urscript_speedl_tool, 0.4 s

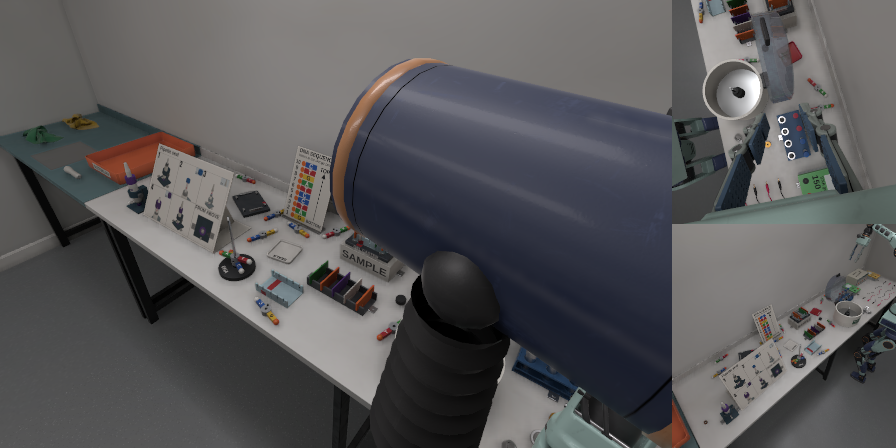R 552 375 575, -31 90 29, 61 -4 79, 47. Base. Camera 1687, 1 58 81, 100 -2 0

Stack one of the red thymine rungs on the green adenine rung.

speedl(in_tool([0.000, 0.000, 0.000, 0.00, 0.00, 0.00]), a=5)
rq_move(169)
set_base([0.036, -0.123, -0.029])
